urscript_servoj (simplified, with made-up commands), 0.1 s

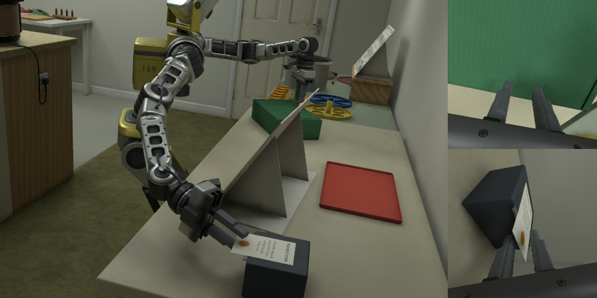R joints 113 114 -135 33 22 35 -23, 129 -911 78, 70 -68 -22, 23 -9 97, 23. L joints 84 11 -68 69 76 -107 -116, 518 41 125, 0 0 -100, -15 99 0, 30. Torso joints 324. Base. Camera -36 -1641 542, 15 92 -36, 99 -12 10
right: servoj([1.9697, 1.9935, -2.3546, 0.5843, 0.3881, 0.6132, -0.4058])
right: rq_move(201)
left: servoj([1.4625, 0.1849, -1.1866, 1.2104, 1.3323, -1.8662, -2.0209])
left: rq_move(185)
set_torso([0.324])
set_base([0.000, 0.000, 0.0000])

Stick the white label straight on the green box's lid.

right: servoj([1.9898, 1.9856, -2.3770, 0.5633, 0.3868, 0.6231, -0.4001])
right: rq_move(240)
left: servoj([1.4635, 0.1804, -1.1880, 1.2054, 1.3313, -1.8663, -2.0213])
